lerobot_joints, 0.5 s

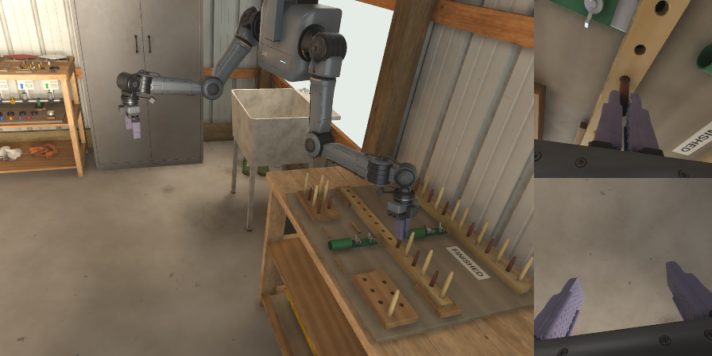R joints 33 -2 14 70 -38 -105 26, 595 -266 171, 0 0 -100, 0 100 0, 94. L joints 4 5 93 96 30 -86 -38, 0 705 96, 1 26 -97, -100 6 0, 10. Torso joints 607. Base. Camera 985 1277 870, -50 -70 -50, -84 54 9
{"right_j1.pos": 32.9, "right_j2.pos": -2.0, "right_j3.pos": 13.9, "right_j4.pos": 70.1, "right_j5.pos": -37.9, "right_j6.pos": -105.0, "right_j7.pos": 26.2, "right_grip.pos": 100, "left_j1.pos": 3.7, "left_j2.pos": 4.7, "left_j3.pos": 93.4, "left_j4.pos": 96.4, "left_j5.pos": 30.1, "left_j6.pos": -85.5, "left_j7.pos": -37.6, "left_grip.pos": 10, "t1.pos": 606.9, "forward.pos": 0.0, "left.pos": 0.0, "turn_left.pos": 0.0}

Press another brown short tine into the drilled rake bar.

{"right_j1.pos": 32.9, "right_j2.pos": -2.0, "right_j3.pos": 13.9, "right_j4.pos": 70.1, "right_j5.pos": -37.8, "right_j6.pos": -105.0, "right_j7.pos": 26.2, "right_grip.pos": 100, "left_j1.pos": 3.9, "left_j2.pos": 4.6, "left_j3.pos": 93.5, "left_j4.pos": 96.4, "left_j5.pos": 30.0, "left_j6.pos": -85.4, "left_j7.pos": -37.7, "left_grip.pos": 28, "t1.pos": 606.9, "forward.pos": 0.1, "left.pos": 0.1, "turn_left.pos": 0.0}
